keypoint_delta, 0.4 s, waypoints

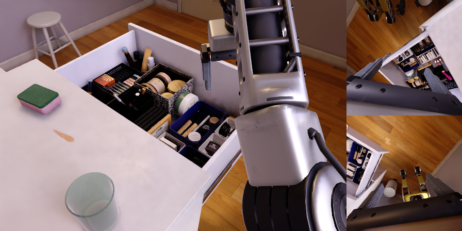R 514 235 541, 0 100 0, 100 0 10, 110. L 126 293 386, 14 98 16, -99 14 1, 110. Camera 729, 0 71 70, 100 0 0

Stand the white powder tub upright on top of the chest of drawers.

R500500500 L474560490528501534519487479
